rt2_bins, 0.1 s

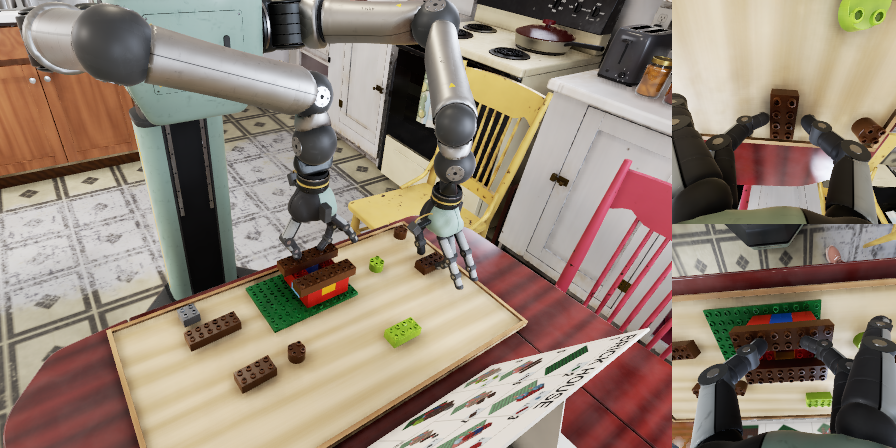R 481 75 850, 0 -1 -100, 0 100 -1, 38, tips 0 -29 145, 23 95 136, 0 27 146, -23 94 136. L 582 328 798, 0 1 -100, -100 -2 0, 36, tips 0 29 144, 23 -102 130, 0 -25 146, -23 -101 131. Base. Camera 1050 -279 1411, -65 47 -60, 55 83 7

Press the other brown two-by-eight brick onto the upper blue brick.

0 128 128 128 128 128 128 174 128 128 128 128 129 127 128 128 128 128 128 128 128 128 128 128 128 128 167 128 128 128 128 128 128 128 128 128 128 128 128 128 128 128
